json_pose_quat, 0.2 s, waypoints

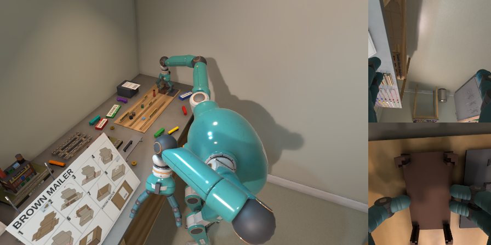R 282 -736 12, 0 -1 -100, -90 43 0, 49, tips 0 -33 132, 12 33 134, -12 33 134. L 299 382 207, 12 47 -88, -96 27 1, 126, tips 0 75 145, 12 -74 147, -12 -74 147. Base. Camera 273 717 866, -9 -77 -63, -100 6 6
{"right": {"position": [0.282, -0.736, 0.012], "rotation": [0.004, 0.532, -0.847, 0.004], "gripper": 0.049, "thumb": [0.000, -0.033, 0.132], "index": [0.012, 0.033, 0.134], "middle": [-0.012, 0.033, 0.134]}, "left": {"position": [0.299, 0.382, 0.207], "rotation": [0.195, -0.586, 0.771, 0.154], "gripper": 0.126, "thumb": [0.000, 0.075, 0.145], "index": [0.012, -0.074, 0.147], "middle": [-0.012, -0.074, 0.147]}, "base": [0.000, 0.000, 0.000]}

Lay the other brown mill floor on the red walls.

{"right": {"gripper": 0.045, "thumb": [0.000, -0.031, 0.131], "index": [0.012, 0.031, 0.134], "middle": [-0.012, 0.031, 0.134]}, "left": {"position": [0.299, 0.381, 0.207]}}
